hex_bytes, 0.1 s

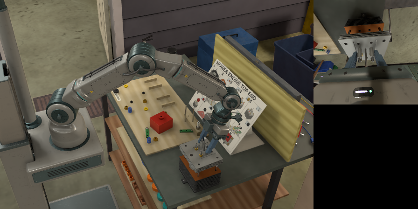R 190 1035 1042, -35 92 -16, 41 0 -91, 51. Base. Camera 1926, 0 62 78, 100 0 0

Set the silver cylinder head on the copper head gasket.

8197FB81980A7C17FCA12800800800
